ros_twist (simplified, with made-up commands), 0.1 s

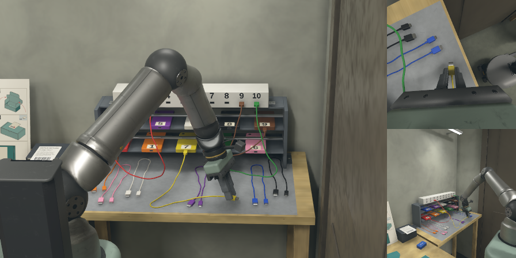R 524 -341 39, -10 -31 -95, -95 32 0, 15. Camera -1126 -412 978, 91 9 -40, 9 -100 -3

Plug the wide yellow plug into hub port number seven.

twist: {linear: {x: 0.071, y: 0.026, z: 0.197}, angular: {x: -0.01, y: -0.01, z: 0.76}}
gripper: {position: 0.000}
